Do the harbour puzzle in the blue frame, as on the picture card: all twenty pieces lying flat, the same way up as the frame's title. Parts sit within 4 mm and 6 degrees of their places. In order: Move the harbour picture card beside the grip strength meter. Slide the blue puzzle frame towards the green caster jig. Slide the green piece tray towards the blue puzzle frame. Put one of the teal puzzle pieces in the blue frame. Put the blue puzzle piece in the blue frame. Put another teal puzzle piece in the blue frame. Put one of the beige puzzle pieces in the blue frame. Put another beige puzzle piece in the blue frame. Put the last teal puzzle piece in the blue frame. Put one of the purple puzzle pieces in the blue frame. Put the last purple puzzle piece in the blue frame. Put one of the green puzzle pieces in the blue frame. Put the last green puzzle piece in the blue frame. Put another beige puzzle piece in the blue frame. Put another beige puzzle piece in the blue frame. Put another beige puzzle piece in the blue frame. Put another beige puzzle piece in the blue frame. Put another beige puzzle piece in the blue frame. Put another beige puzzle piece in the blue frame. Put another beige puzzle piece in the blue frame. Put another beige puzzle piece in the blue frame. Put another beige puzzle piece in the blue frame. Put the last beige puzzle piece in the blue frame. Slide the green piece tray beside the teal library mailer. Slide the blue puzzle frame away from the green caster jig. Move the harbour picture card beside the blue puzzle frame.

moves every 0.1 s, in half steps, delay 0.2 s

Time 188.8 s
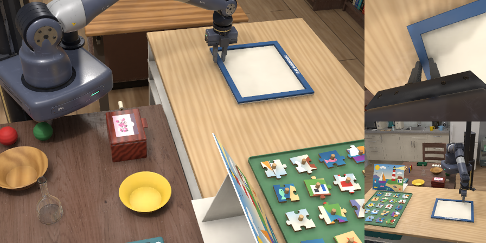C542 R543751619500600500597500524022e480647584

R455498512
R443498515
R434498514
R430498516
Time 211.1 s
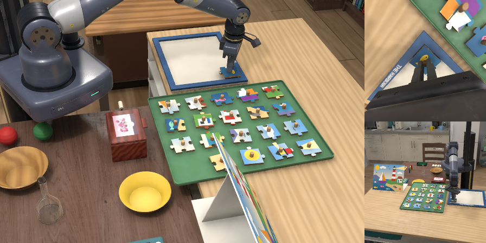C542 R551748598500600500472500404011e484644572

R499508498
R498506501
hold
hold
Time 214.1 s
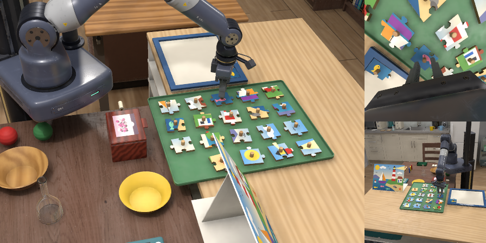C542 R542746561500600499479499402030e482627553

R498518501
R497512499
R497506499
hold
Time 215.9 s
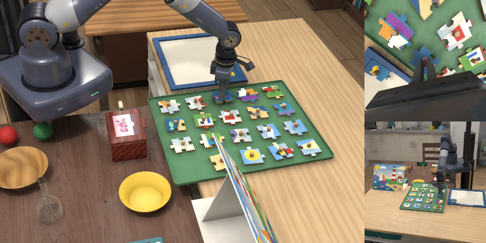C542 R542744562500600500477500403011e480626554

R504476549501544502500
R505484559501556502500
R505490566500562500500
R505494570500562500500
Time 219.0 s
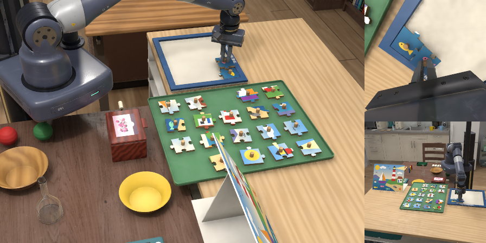C542 R548747612500600500404500528011e482646580

R499508498
R499508498
R497506499
hold
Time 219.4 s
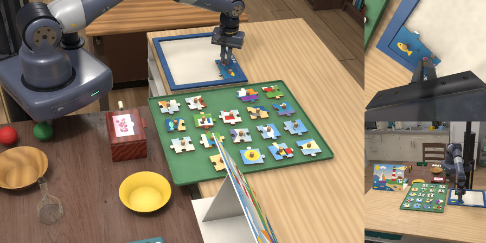C542 R548749613500600500404500528011e482647580

hold
R497500499500500500519
hold
hold
hold
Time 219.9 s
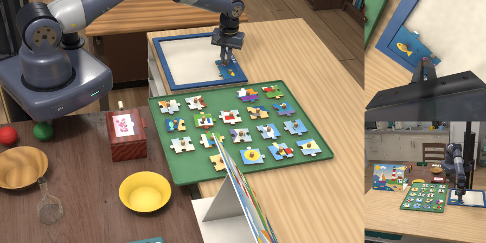C542 R548750613500600500404500528017e482648580

hold
hold
R499490498
R499476498
R495464494500504500500
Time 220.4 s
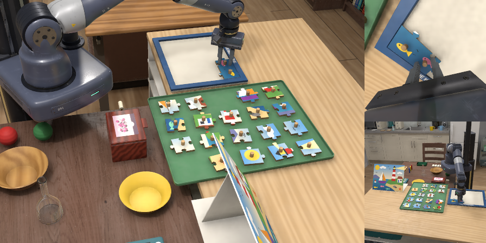C542 R548750613500600500404500528030e482648580

R491456484500510500500
R481460467500520500500
R472472447500532500500
R460482426500542500500
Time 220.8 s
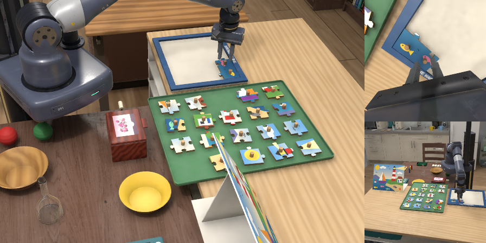C542 R547742610500600500406500533030e480639578

R453488409500554500500
R448490400500560500500
R446494399501560502500
R446496399501562502500
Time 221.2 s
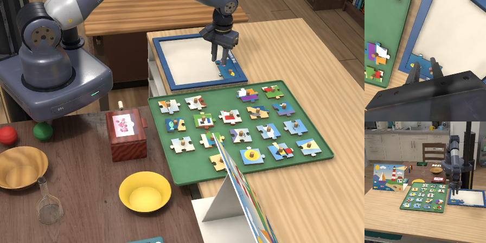C542 R538739593500600500423500564030e476624568

R448498399498562501500
R448498399498560501500
R447500401500560500500
R446502399500562500500
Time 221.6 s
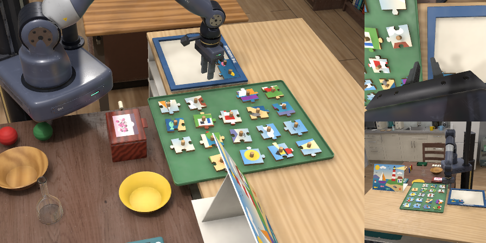C542 R527738571500600500461500592030e471614557

R448502399498560501500
R448504399498560501500
R447508401500560500500
R450514408500556500500
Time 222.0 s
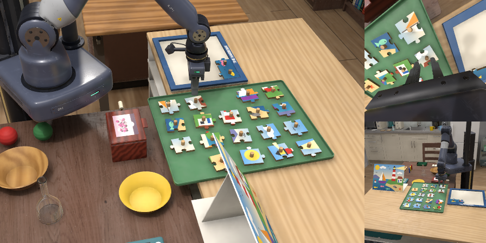C542 R515739549500600500506500600030e468609545

R459518424500546500500
R469522441498534501500
R481520463498522501500
R488514479500512500500
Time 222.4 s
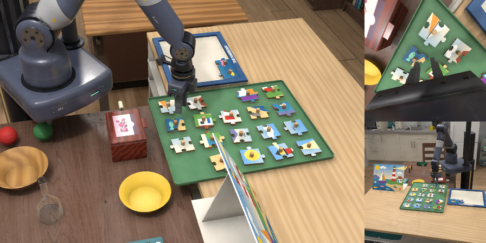C542 R505742531501600501544499590030e467608534

R494506492500504500500
hold
hold
R497510499
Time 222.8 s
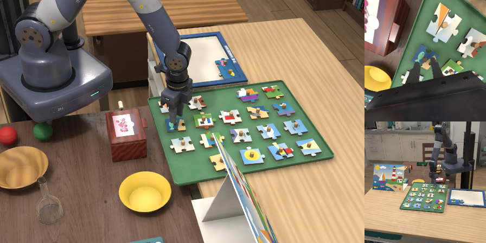C542 R503745527500600500551500586030e468609532

R497520499
R497520499
R497516499
R497512499
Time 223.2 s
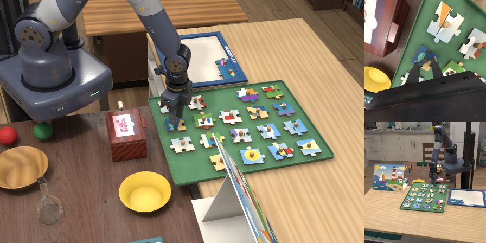C542 R503747527500600500551500586030e469611532

R497506499
R498502501
hold
hold
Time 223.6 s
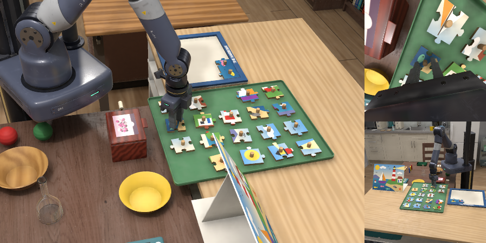C542 R503750527500600500551500586030e471613532

hold
R497500499500500500470
hold
hold
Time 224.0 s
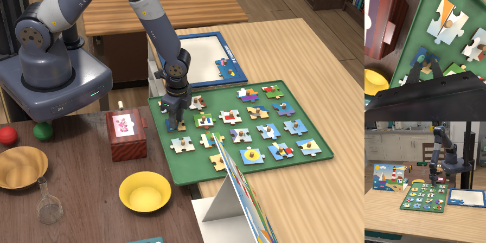C542 R503750527500600500551500586029e471613532

hold
R497498499
hold
R497496499
R498482501
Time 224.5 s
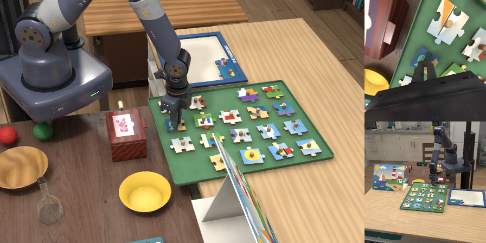C542 R503751527500600500551500586011e471613532

R498468501
R501454508500494500500
R505448515500484500500
R511456530500472500500
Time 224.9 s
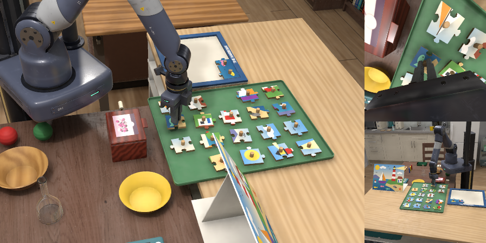C542 R503744528500600500550500587011e467609533

R515470544500460500500
R521480556500448500500
R525488565500438500500
R528492571500434500500
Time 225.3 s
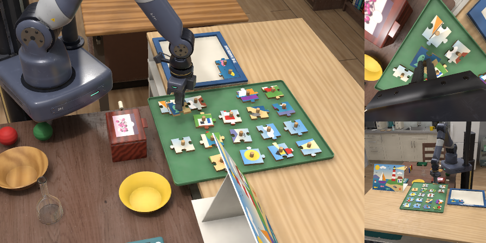C542 R507737537500600500522500598011e464605539

R527494569502434499500
R528496571502434499500
R528498571500436500500
R525498570500436500500
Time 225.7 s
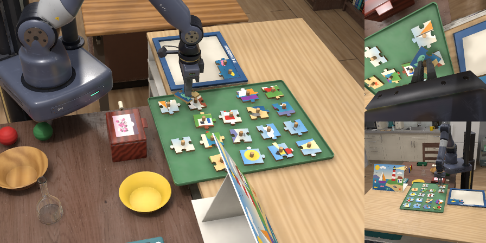C542 R513736550500600500478500597011e465607546

R527498569502434499500
R527498569502434499500
R528498571500434500500
R528498571500434500500
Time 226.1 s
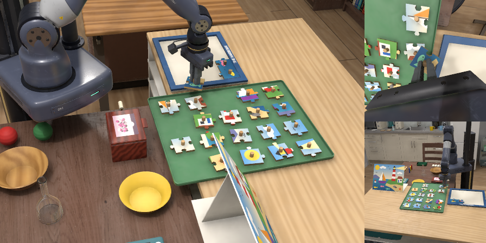C542 R519736566500600500434500575011e468610554

R528498571502434499500
R527498569502434499500
R527498569500436500500
R527500569500436500500
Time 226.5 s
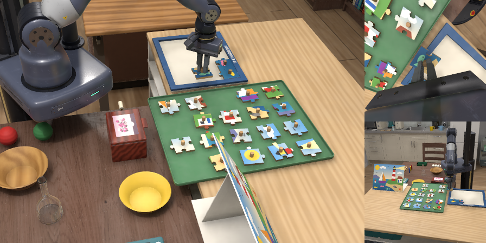C542 R526736582500600500406500533011e470615563

R527500569501434497500
R527500569501434497500
R527500569502436499500
R527502569500436500500
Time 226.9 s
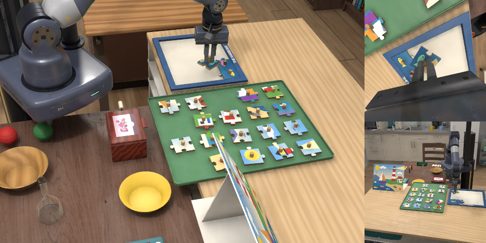C542 R533736599500600499403500477011e473623573

R527504569500434500500
R528506571502434499500
R527510569502436499500
R522516558502444499500
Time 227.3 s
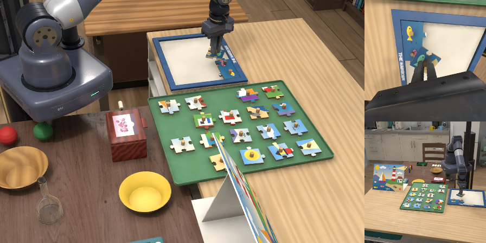C542 R539737613500600499422499438011e475631579

R519520546502454499500
R511518530502470499500
R506514517499484498500
R503510507499492498500
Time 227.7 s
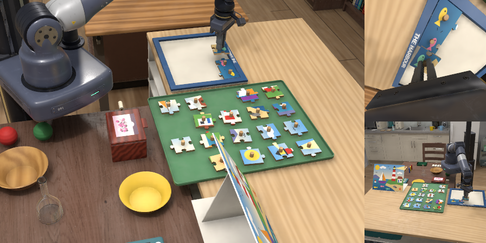C542 R544741625499600500451500413011e478644585

hold
R500500500
hold
hold
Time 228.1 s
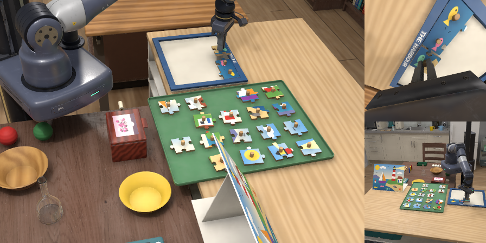C542 R545743627500600500456500410011e479648587

hold
R497512497
R495524498
R495522498
R497512499
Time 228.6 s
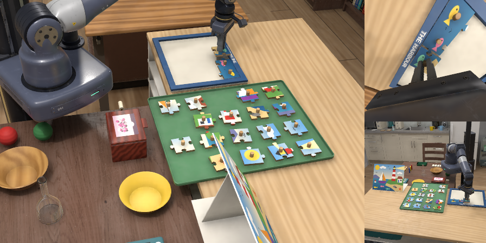C542 R544746627500600500456500410011e479650587

R499508498
R499508498
R499508498
R499508498
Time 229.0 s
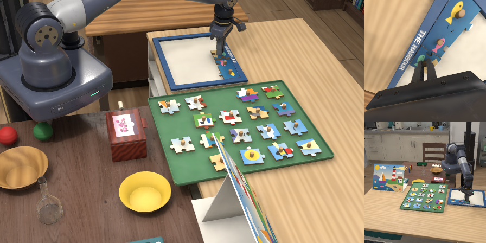C542 R544748627500600500456500410011e479651588

R497504499
R497500499
hold
hold
R499500498500500500520
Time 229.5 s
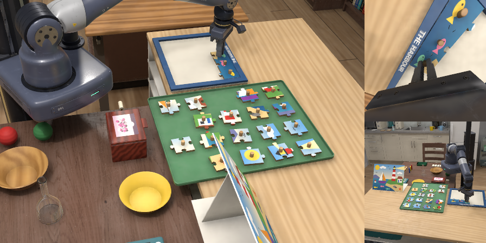C542 R544750627500600500456500410011e479652588

hold
hold
hold
hold
hold
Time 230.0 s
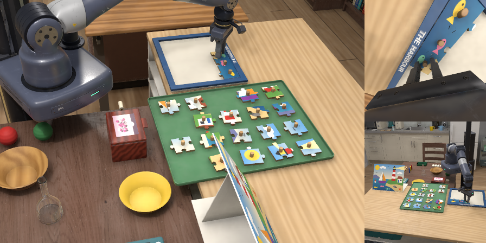C542 R544750627500600500456500410031e480652588

R498490501
R498474501
R501462493
R504458480
R510462463
